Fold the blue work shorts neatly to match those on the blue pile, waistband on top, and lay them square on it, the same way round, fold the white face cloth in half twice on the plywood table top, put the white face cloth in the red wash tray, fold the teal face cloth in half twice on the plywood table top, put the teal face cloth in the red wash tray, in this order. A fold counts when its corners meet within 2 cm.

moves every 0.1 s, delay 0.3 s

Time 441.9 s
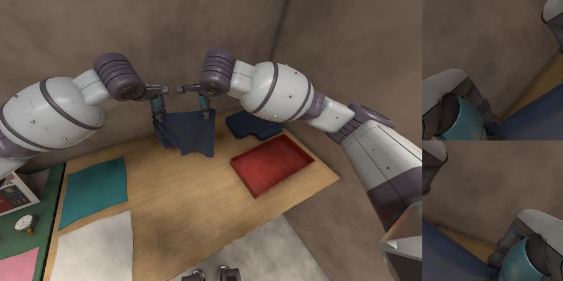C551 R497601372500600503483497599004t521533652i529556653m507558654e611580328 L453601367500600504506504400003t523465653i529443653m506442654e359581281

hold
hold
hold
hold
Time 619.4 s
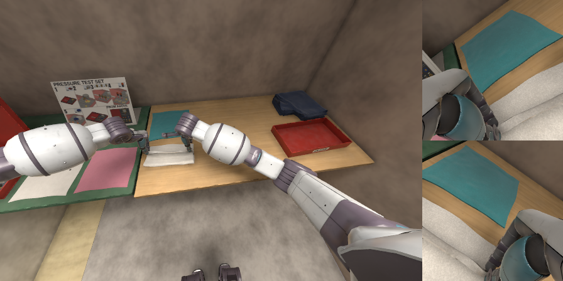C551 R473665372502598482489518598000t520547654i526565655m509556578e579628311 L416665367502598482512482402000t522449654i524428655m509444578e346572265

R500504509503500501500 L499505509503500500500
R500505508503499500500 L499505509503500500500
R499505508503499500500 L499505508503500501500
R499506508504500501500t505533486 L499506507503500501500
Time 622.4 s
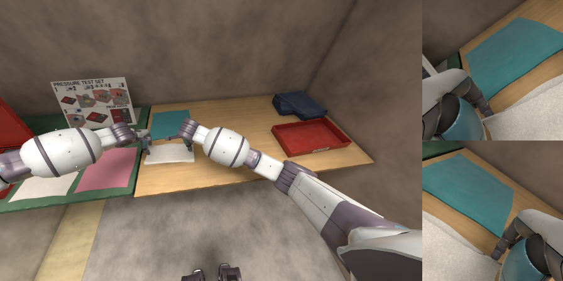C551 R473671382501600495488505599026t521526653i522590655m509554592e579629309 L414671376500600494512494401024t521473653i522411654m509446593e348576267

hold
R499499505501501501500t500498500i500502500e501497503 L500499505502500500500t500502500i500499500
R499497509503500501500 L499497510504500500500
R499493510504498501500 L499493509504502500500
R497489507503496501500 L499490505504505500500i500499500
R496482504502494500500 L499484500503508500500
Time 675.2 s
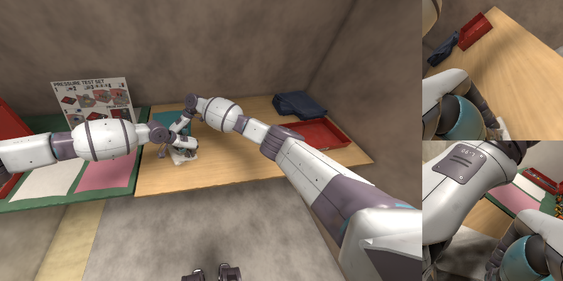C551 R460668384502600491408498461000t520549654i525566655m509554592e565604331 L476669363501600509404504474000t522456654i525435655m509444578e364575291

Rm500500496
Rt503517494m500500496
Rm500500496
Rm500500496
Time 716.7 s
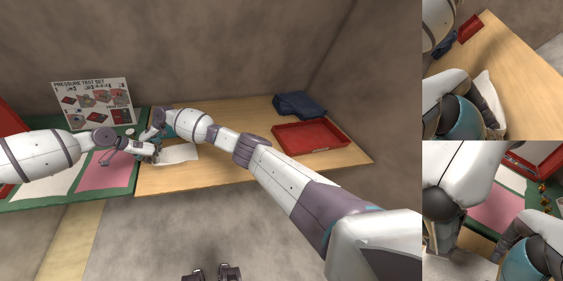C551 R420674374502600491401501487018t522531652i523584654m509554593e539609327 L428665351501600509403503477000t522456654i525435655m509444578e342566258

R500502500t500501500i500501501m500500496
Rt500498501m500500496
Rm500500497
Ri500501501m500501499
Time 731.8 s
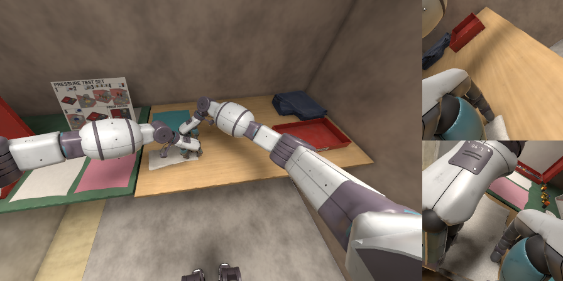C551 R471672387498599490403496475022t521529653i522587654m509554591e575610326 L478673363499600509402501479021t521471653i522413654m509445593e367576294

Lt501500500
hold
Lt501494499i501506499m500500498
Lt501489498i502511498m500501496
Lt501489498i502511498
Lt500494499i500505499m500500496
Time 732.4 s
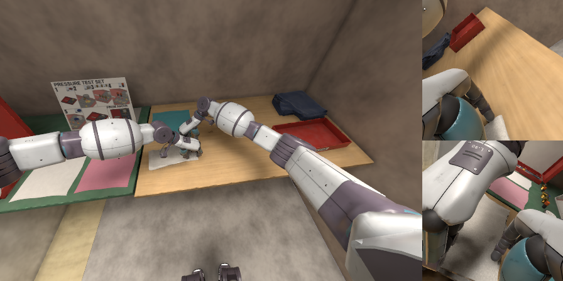C551 R471672387498599490403496475025t521527653i522589655m509554593e575610326 L478673363499600509402501479022t521471653i522413654m509445593e367576294

R500501500 Lt500499501i500499501m500500496
R500502500500500501500 Lt499502501i499497501m500500496
R500503500 Lm500500496
R500503500 Li499499501
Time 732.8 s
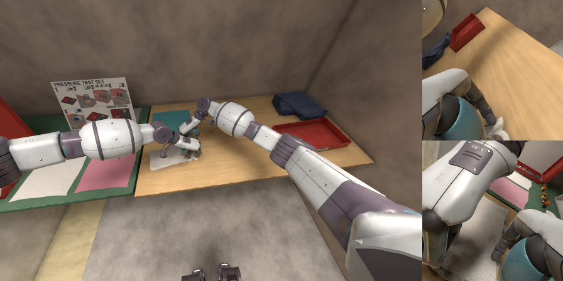C551 R471672387498599490403496475025t521527653i522589655m509554593e575610326 L478673363499600509402501479006t522461651i524423653m509446588e367577294

R499503500 Lt500502501i500498501m500499500
R500503500 Lm500500502
R500503500 Lm500500504
R500503500 Lm500500504
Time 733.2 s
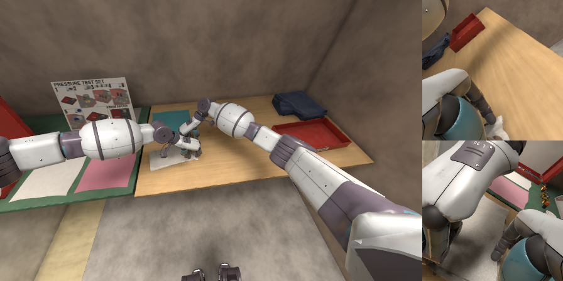C551 R471673387497599490403495475025t521527653i522589655m509554593e575611326 L478673363499600509402501479009t522463652i523420654m509446584e367577294

R500503500
R500500500 L500500500m500500502
Rt501501501 Lm500500502
hold
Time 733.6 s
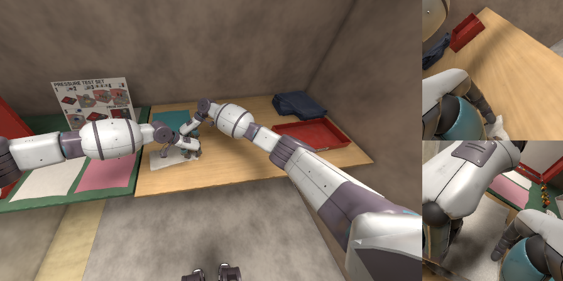C551 R471674387497599490403495475024t521527653i522589655m509554593e574611326 L478673363499600509402501479011t521464653i523419654m509446588e367577294

hold
Rt501500500
hold
L501500501t500501500m500500501
L503498501t500504500i499498500
L503497501t500507500i499494500m499500502
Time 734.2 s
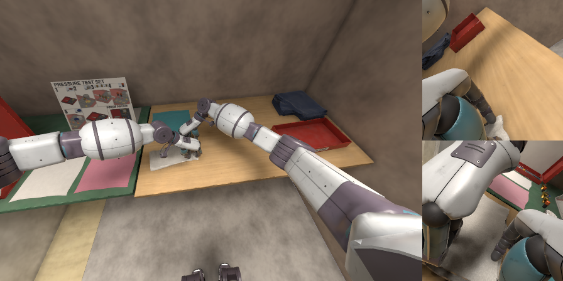C551 R471674387497599490403495475024t521528654i522589655m509554593e575611326 L478672363499600509402501479011t521464653i523419655m509446590e367576294

L502498501t500507500i499493500m499500502
hold
L500500500m500500501
hold
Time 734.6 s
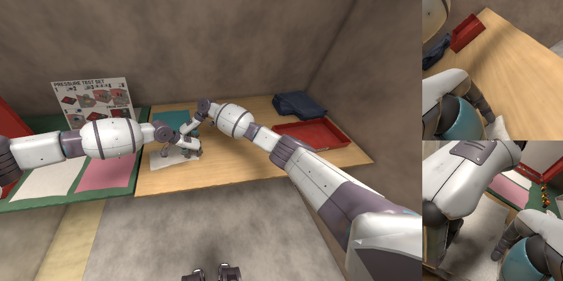C551 R471674387497599490403495475024t521528654i522589655m509554593e575611326 L479672363499600509402501479018t521469653i523415655m509446592e368576295

Rt500499499
hold
Ri499500499
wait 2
Rt500502500i500498500
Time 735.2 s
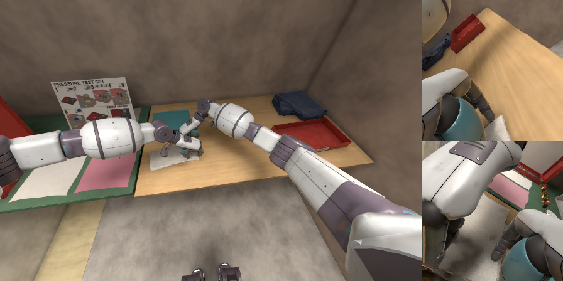C551 R471674387497599490403495475024t521527653i522589655m509554593e575611326 L479672363499600509402501479023t521472653i522412655m508446593e368576295

Rt501507499i501493499m500500497 L500500500499501500500
Rt501512498i502488498m500499496 L498501499
Rt501512498i502488498m500500496 L497501499
Rt500506499i501494499m500500496
Rt500500501i500500501m500500496
Rt499497501i499503501m500500496
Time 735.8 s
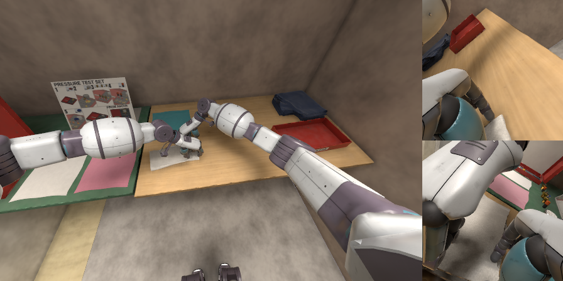C551 R471674387497599490403495475015t522533652i523583653m509554590e575611326 L479672363499600508402501480023t521472653i522411655m508446593e368576295

Rt499497501i499503501m500500496 L500501500
Ri499502501m500501497
Rt500498501m500501500
Ri500502501m500500503
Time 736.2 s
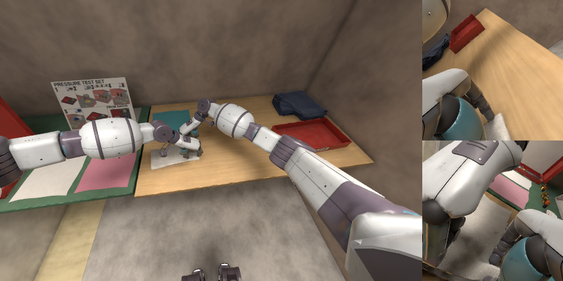C551 R471674387497599490403495475009t522537652i524578653m509554585e575611326 L478672363499600508402501480023t521472653i522411655m508446593e367576294

Rm500500504 L500501500
Rm500500504
Rm500500503
Rm500500503
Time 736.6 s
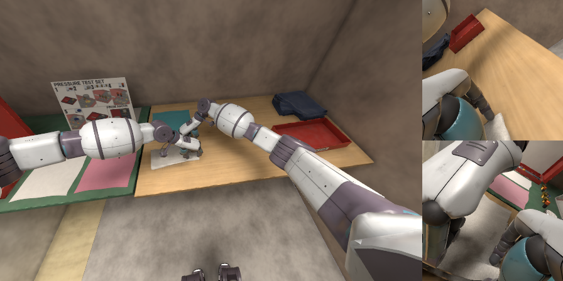C551 R471674387497599490403495475013t522535653i523581654m509554585e575611326 L478672363499600508402501480023t521472653i522411655m508446593e367576294

Rm500500503
Rt500499500 L500501500
L500502500
Rm500500501 L500503500
L500503500t500501501
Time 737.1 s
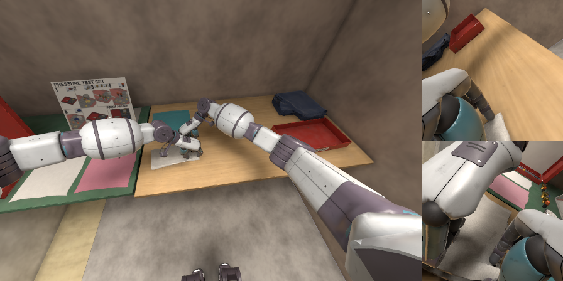C551 R471674387497599490403495475013t522534653i523581654m509554590e575611326 L478672363499600508402501480023t521472653i522412655m508446593e367577294

L499503500
L499504500
L500500500
hold
hold
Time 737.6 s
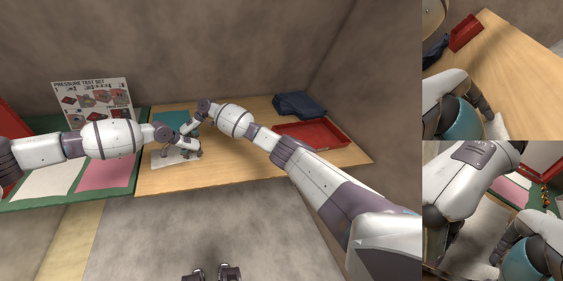C551 R471674387497599490403495475014t521534653i523581654m509554591e575611326 L478673363499600508402501480023t521472653i522412655m508446593e368577295

Lt501501500
hold
hold
L499501500
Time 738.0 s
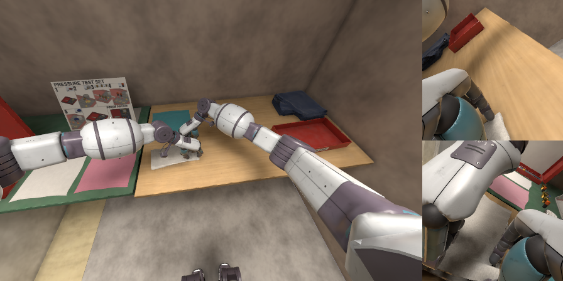C551 R471674387497599490403495475014t521534653i523581654m509554591e575611326 L478673363499600508402501480023t521472654i522412655m508446593e368577294

R500501500 L499502500
R500502500
Rm500500501 L500502500t501502499
R500502500 Li499500500
L500503500
R500502500 Lt501500500i500501500
Lt501494500i501506499m500500498
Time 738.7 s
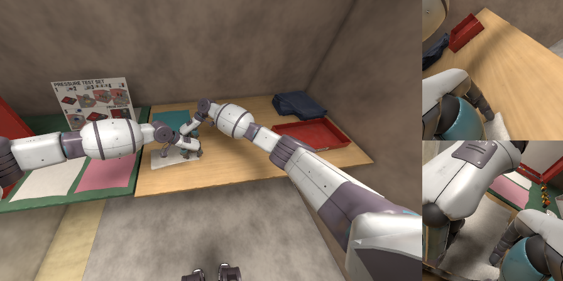C551 R471674387497599490403495475014t521534653i523581654m509554591e575611326 L478673363499600508402501480023t521472653i522412655m508446593e368577294

Lt501488499i501511498m500501496
Lt501486498i501512498
Lt501491499m500500496
Lt501498500i500501500m500500496
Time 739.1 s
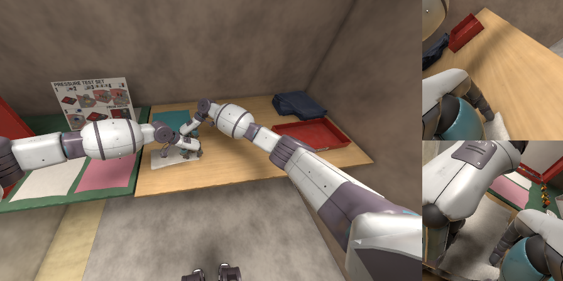C551 R471674387497599490403495475014t521534653i523581654m509554592e575611326 L478673363499600508402501480022t521472652i522413654m508446592e368577295

R500502500t500503500i500498500 Lt501495499i501504499m500500496
Rt501509498i501492498m500500497 L500502501t501489498i501510498m500500496
Rt501515496i502486496m500500496 Lt501488497m500500496
Rt501515496i502485496 L500502500t501489498i501509498m500500496
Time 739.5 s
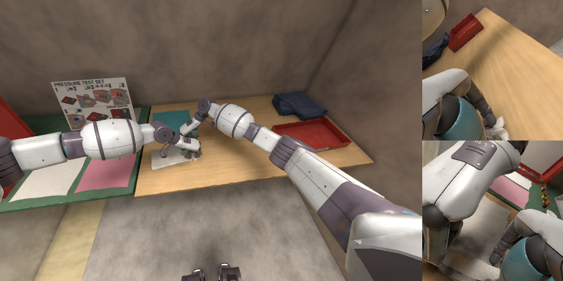C551 R471674387497599490403495475014t521534653i523581654m509554592e575611326 L478673363499600508402500480006t521462652i524423653m508446587e368577294

R500502501m500500496 Lt501490497i501509497m500499497
R500502500m500500496 L500503500t501489497i501509497m500499498
R500502500t500510498i501492498m500500496 Li501510497m500499498
Ri501491498m500500496 Lm500499498
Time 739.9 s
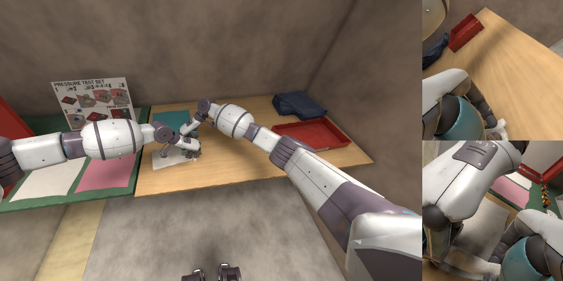C551 R471675387497599490403495475000t522544650i525572652m509554588e575611326 L478673363499600508402501480000t522457651i524428652m509446582e368577294

R500503501t501511497i502490497m500500496 Lt501489497m500499499
Rt501512497i502489497m500500496
Rm500501497
Lt501488497i502510497
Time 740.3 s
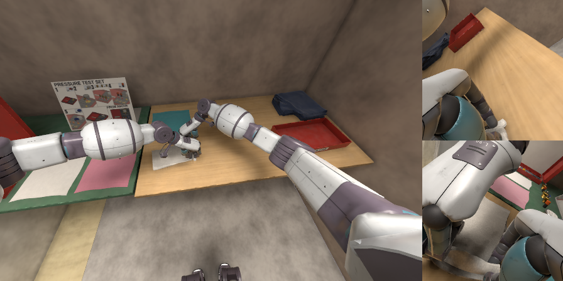C551 R471675387497599490403495475000t522544651i525571653m509554583e574611326 L478673364499600508402501480000t522456651i524428652m509445579e368578295

R500502500t501513496i502488496
Rt501514496 Li502511497
Lt501488496
Lt501487496i502512496
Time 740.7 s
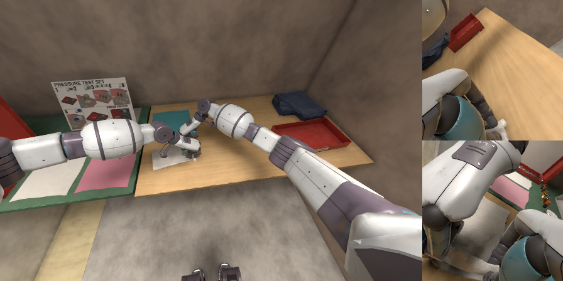C551 R471675387497599490403495475000t522544652i525570653m509556579e574611326 L478673364499600508402501480000t522455652i525428653m509444579e368578295

Ri502487496
L500503500
Rt501514495
Rt501515495i502487495
hold
L500502500
hold
L500503500
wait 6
R500500500 L500501499500499499500
R500497500500500499500 L499498499
R498493500 L498494499501499499500
R496489499500500499500 L497490499501499500500
R493487498 L494488498
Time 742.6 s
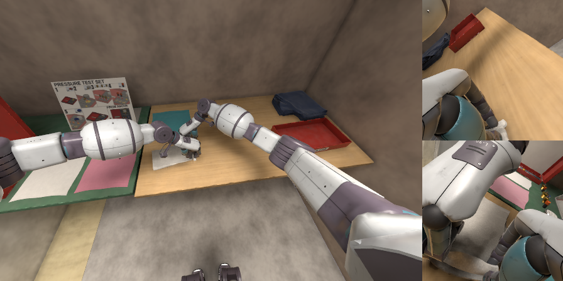C551 R471674387497599490403495475000t522545652i525570654m509556579e574611326 L478673363499600508402501480000t522455652i525429653m509444579e367577294

R491486497500499499500 L491487497i501512496
R490487496 L489487496
R489488496 L489487496i502512496
R489490497 L489489497
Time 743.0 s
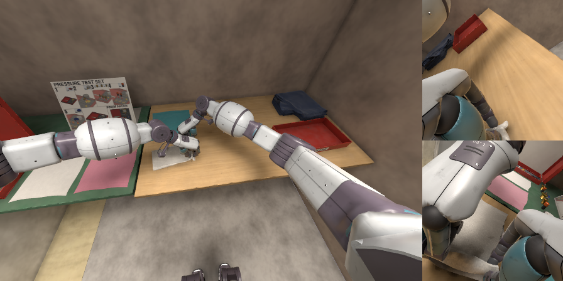C551 R469670387498600490403496475000t522545652i525570654m509556579e574610327 L477669363500600509402502478000t522455652i525429653m509444579e365576292

R488490497 L489490497t501487496i502512496
R487491496 L488491496
R486491495 L486492496e490491491
R486492495 L485493496
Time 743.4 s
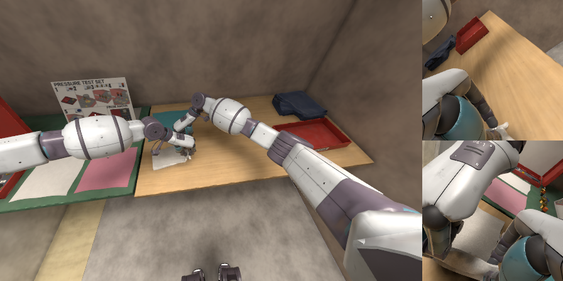C551 R465665385499600490403497475000t522545652i525570654m509556579e572608328 L472664361500600509402502478000t522455652i525429653m509444579e361573289

R486494495 L485493496t501486496i502513496
R485496495 L485495496
R485497495 L485496496
R485497496 L485498496t501485495i502514495
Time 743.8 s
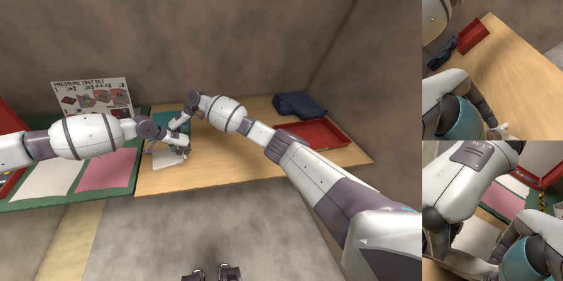C551 R459660383499600490403497475000t522545652i525570654m509556579e569607329 L466660360500600509402502478000t522455652i524429653m509444579e357569284

R487498497e493496502 L487498496
R490499497 L490499496
R493499498 L493499498
L497501499
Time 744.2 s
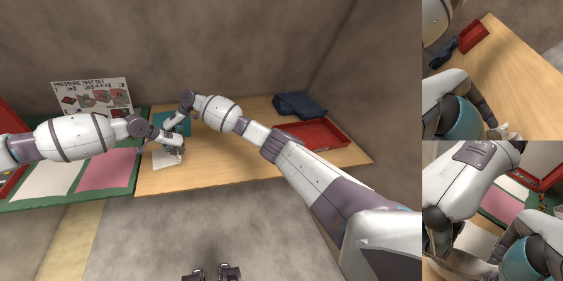C551 R452659381499600490403497475000t522545652i525570654m509556579e565607330 L460658358500600509402502478000t522455653i524430654m509444579e353568280

hold
R500500500 L500500500
hold
hold
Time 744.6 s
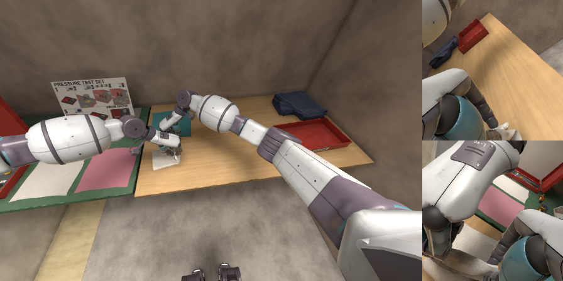C551 R449658381499600490403497475000t522545652i525570654m509556579e563606330 L457658357500600509402502478000t522455652i524430654m509444579e352568277

hold
R497501499 L497501499
R494501498 L495501498
R491502497 L492502497
R489503497501500500500 L490502497
R488505497 L488504496
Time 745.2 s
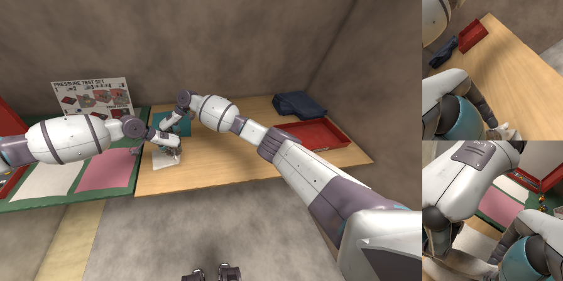C551 R449658381499600490403496475000t522545652i525570654m509556579e562606330 L456658357500600509402502478000t522455652i524430654m509444579e351568277

R487505496 L488505496e495498492
R486506496 L488507496e495498492
R487508497 L488508496t502485495e496500492
R488510496 L488510495e496502492
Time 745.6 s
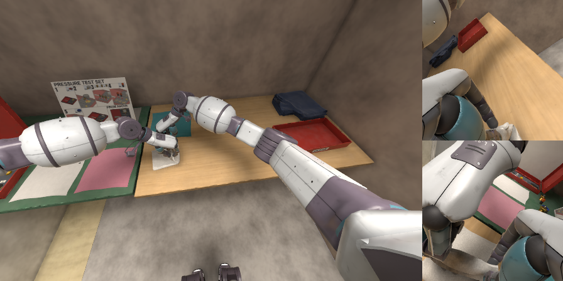C551 R444660379499600491403497475000t522545652i525570654m509556579e559607330 L452658356500600509402502478000t522455652i524430654m509444579e350568274

R488509496 L488510496
R489509497 L489509496
R490507498 L491508497
R492506498 L494506497
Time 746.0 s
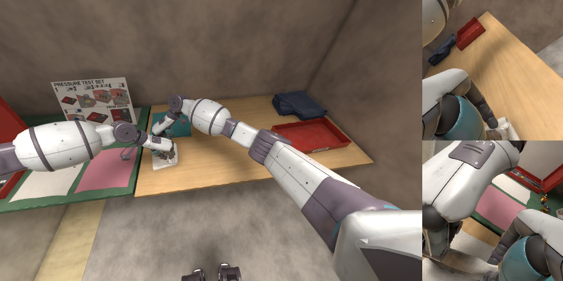C551 R439663378499600491403497474000t522545652i525570654m509556579e554608329 L447662354500600509402502478000t522455653i524430654m509444579e348568270

R495505498 L496505498
R498503499 L498503499
hold
hold
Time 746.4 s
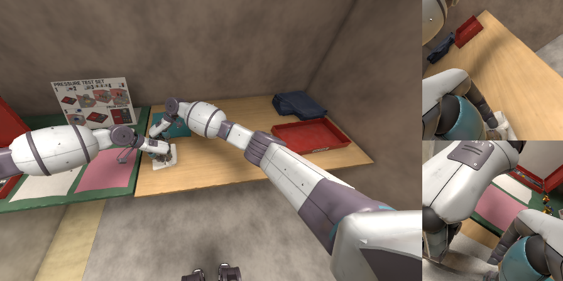C551 R435666376499600491403497474000t522545652i525570654m509556579e550609329 L443665352500600509402502478000t522455653i524430654m509444579e347569268

hold
hold
hold
L500499499
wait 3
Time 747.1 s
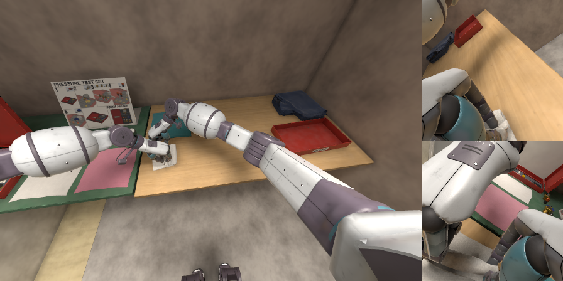C551 R434667376499600491403497475000t522545652i525570654m509556579e550609328 L443666352500600509402502478000t522455653i524430654m509444579e347569267

R497500500 L498501500500499500500
R494501499 L496501500
R492501498 L495501500500498499500
R492501498 L495501500
R492501498500499500500 L495501500500498500500
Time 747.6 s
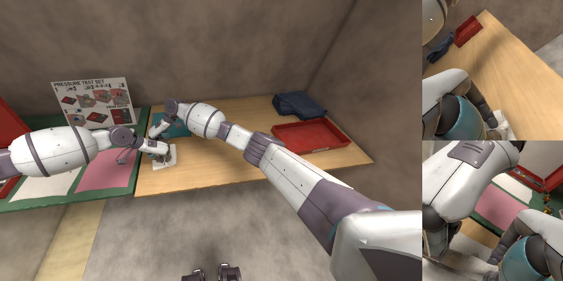C551 R434667376499600491403497475000t522545652i525570654m509556579e549609328 L442666352500600509403502478000t522455653i524430654m509444579e346569267

R493501498 L495501501
hold
R499500500
L500500500
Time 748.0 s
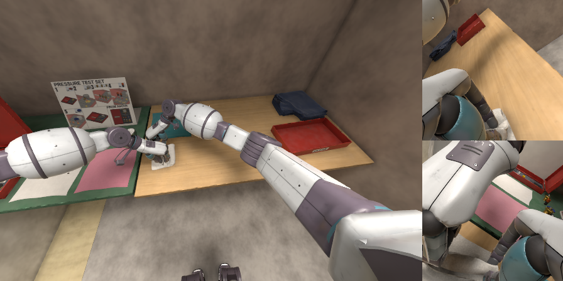C551 R430667375499600491403497474000t522545652i525570654m509556579e547609328 L440666352500600509403502475000t521455652i524430654m509444579e346569266

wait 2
Rt501512496i501490496m500500501 Lt502488496i502511496m500500501
Rt500500499i499502499m500499506 Lt501500499i500499499m500500502
Rt499487501i497515501m500499511 Lt500513501i498486501m500501508
Rt499482501i497518501m500500508 Lt500517501i498482501m500501512
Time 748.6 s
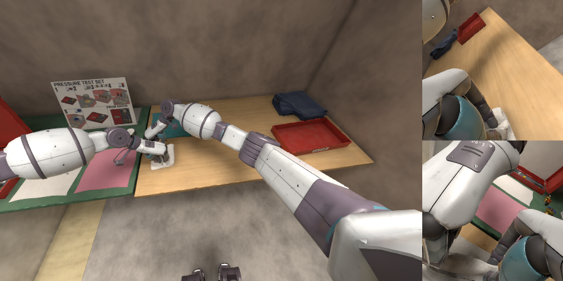C551 R429667375499600491404497474000t522545652i525570654m509556579e546609328 L440666352500600509403502475000t521455652i524430654m509444579e345569265

Rt500483501i498517501m500500504 Lt500517500i498482501
Rt500491500i499508500m499500503 Lt500509500i499492500m500500506
Rt500498500i500502500 Lt500503500
Ri500499500m500500503 Li500501500
